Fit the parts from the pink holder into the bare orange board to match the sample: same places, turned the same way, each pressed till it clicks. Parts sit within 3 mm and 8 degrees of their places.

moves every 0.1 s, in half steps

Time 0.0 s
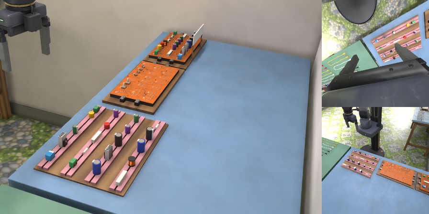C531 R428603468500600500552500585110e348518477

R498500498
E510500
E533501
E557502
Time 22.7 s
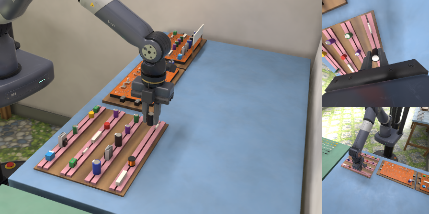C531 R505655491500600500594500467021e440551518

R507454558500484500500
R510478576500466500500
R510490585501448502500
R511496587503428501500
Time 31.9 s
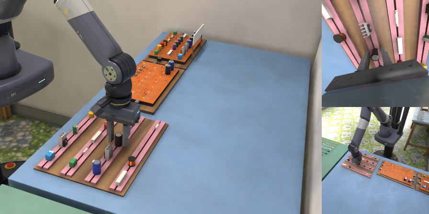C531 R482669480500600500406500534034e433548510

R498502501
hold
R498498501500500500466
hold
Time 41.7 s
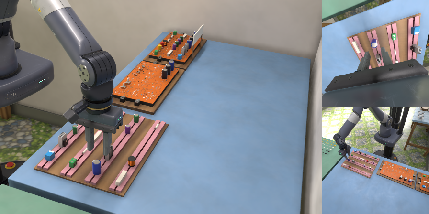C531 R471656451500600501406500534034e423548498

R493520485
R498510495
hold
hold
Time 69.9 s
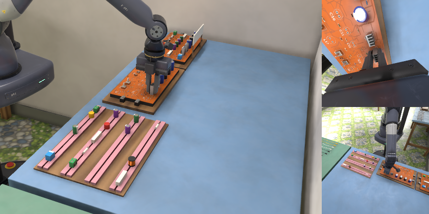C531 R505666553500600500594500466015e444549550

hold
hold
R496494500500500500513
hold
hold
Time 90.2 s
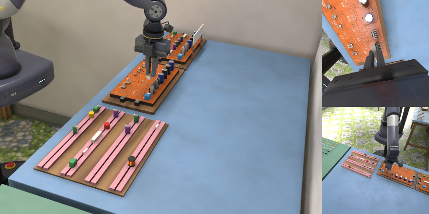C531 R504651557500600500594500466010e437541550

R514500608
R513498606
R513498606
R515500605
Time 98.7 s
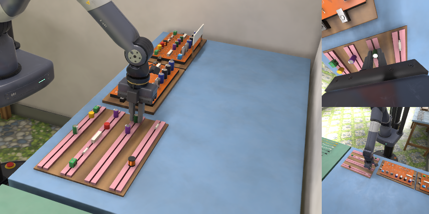C531 R493669511500600500594500466016e440548526

hold
hold
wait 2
R498480501
R498458501
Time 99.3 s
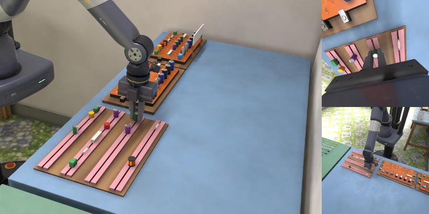C531 R493666511500600500594500466014e439547527

R500434504
R501422513
R506434541
R509456573
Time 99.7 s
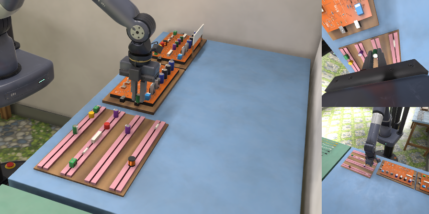C531 R495652517500600500594500466014e433539531

R512478595
R514494603
R513498606
R514498608
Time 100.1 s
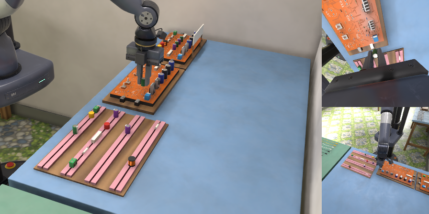C531 R498651540500600500594500466014e433538542

R515498610
R515500605
R515500605
R514498608
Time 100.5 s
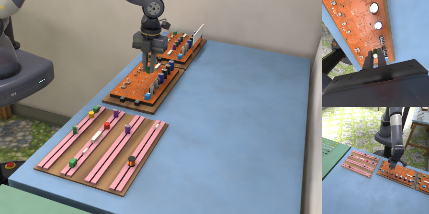C531 R501651565499600500594500466014e436540554

R515498605
R514502603
R512516594
R509532579
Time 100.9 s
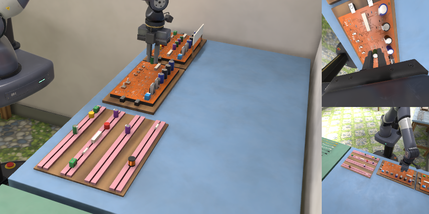C531 R504653586499600500594501466014e438545565

R506544548
R502546519
R499532503
R498516501
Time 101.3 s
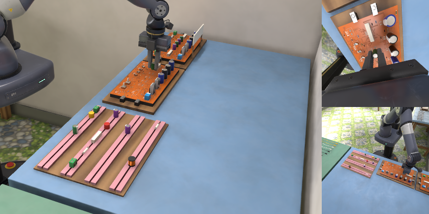C531 R505661591500600500594501466014e442551569

R497506499
hold
hold
R499502498
R499508498
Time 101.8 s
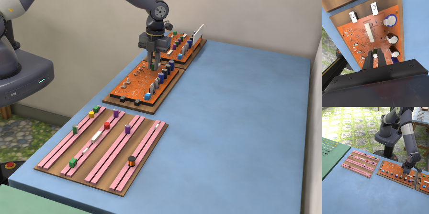C531 R505662591500600500594501466014e443552569

R497510499499500498500
R497508499
R497506499
R497506499
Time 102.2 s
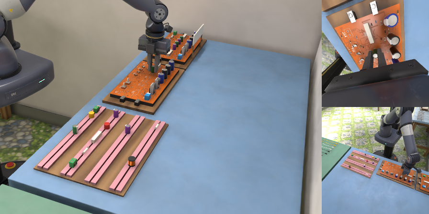C531 R505664591500600500594500466014e443553570

R497508499
R497512499
R497516499
R497518499
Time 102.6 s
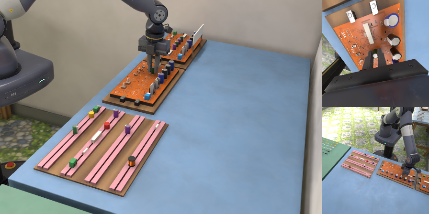C531 R505666591501600500594499466014e444553570

R497518499
R497514497
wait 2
R497508499
R497502499
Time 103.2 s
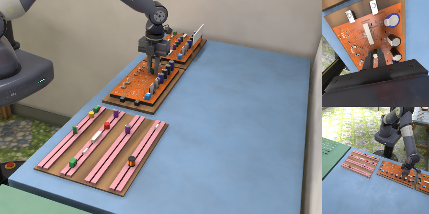C531 R505666591500600500594500466014e444554570

R497498499
R497496497
hold
hold
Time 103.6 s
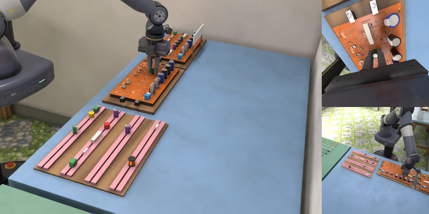C531 R505666591501600500594500466014e444553570

R497496499500500500514
hold
hold
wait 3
R497496499
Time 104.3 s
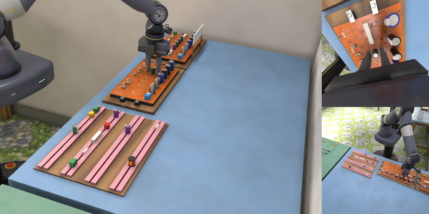C531 R505666591500600500594500466028e444553570

hold
hold
hold
R499480498
R498462495
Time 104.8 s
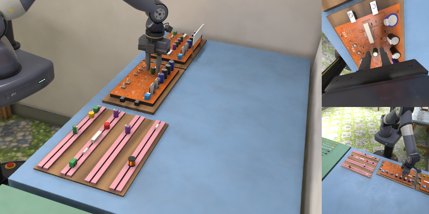C531 R505663591500600500594500466028e443552570

R490448478
R481446458
R473460431
R465480408
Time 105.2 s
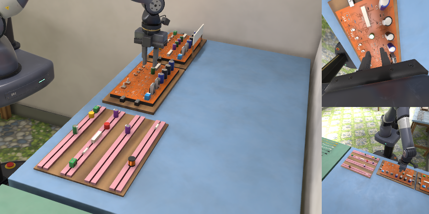C531 R501654579501600500594499466028e437544564

R461494399
R460498402
R460498402
R460498402
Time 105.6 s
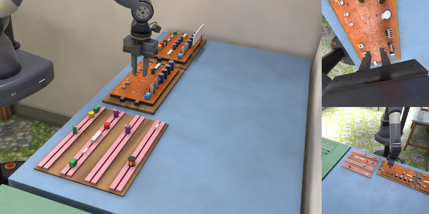C531 R494654560501600500594500466028e432537553

R460498402
R459498400
R461498399
R462498401
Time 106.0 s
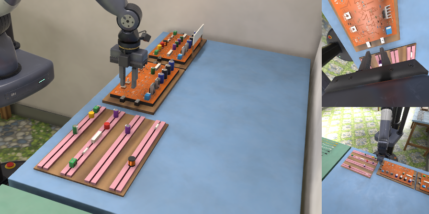C531 R484654535501600500594499466028e428534542

R462502407
R464508415
R473516435
R483522457
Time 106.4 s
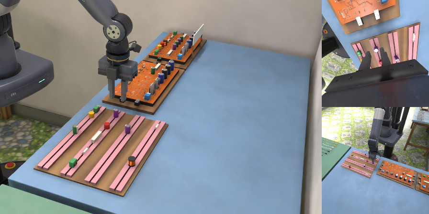C531 R478656518501600500594499466028e425533533

R490520478
R495514494
R499506498
hold
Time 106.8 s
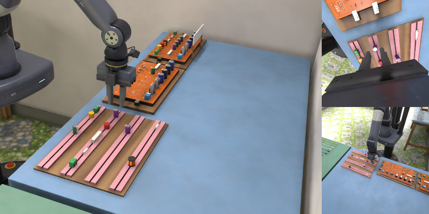C531 R477659517501600500594499466028e427535531

R497500499
hold
R498500501
R498510501
R498524501501500502500
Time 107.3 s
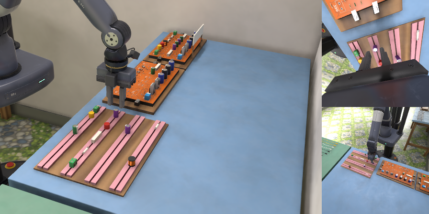C531 R477661517500600500594500466028e427535531

R497536499
R499540498
R497532499
R498518501
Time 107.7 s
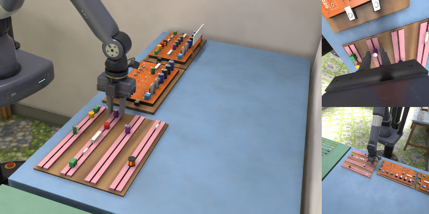C531 R477668517499600500594501466028e433540529

R498506501
hold
R499500498499500498471
hold
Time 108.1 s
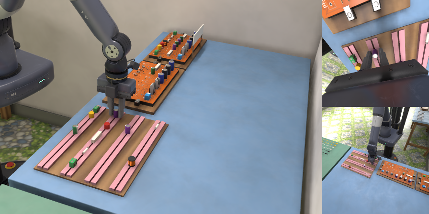C531 R477669517500600500594500466018e433540529

hold
hold
hold
hold
R498480501
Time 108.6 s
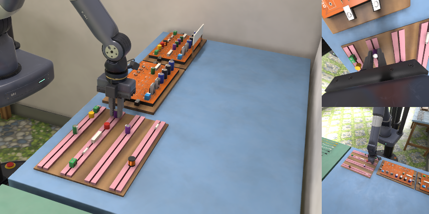C531 R477669517500600500594500466014e433540529

R498458501
R499434503
R503422512
R514434542
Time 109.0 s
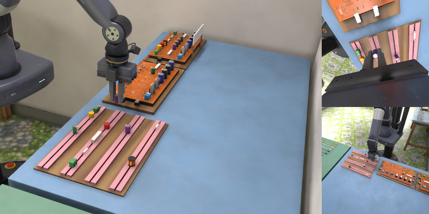C531 R478655519501600500594499466014e425533532

R526456572
R534478590
R538492599
R540500603
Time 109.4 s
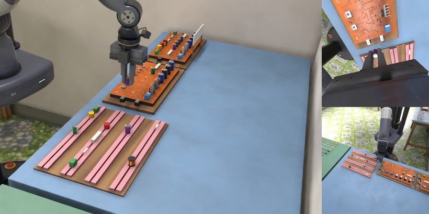C531 R486651539500600499594500466014e426532542

R537500602
R537500602
R538500604
R537500602
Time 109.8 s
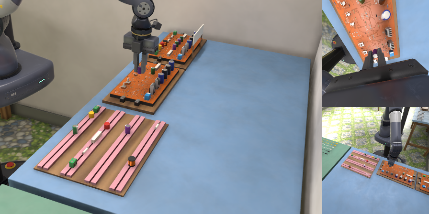C531 R495651563500600499594500466014e431536553

R538502599
R535514592
R528528577
R517542547
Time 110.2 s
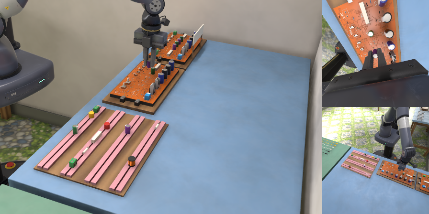C531 R502655581500600500594500466014e437544563

R505548520
R500536504
R498518501
R499506498
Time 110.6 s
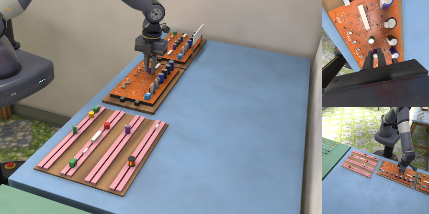C531 R502662583500600500594500466014e441548565

hold
R497498499
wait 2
R497504499
R497508499
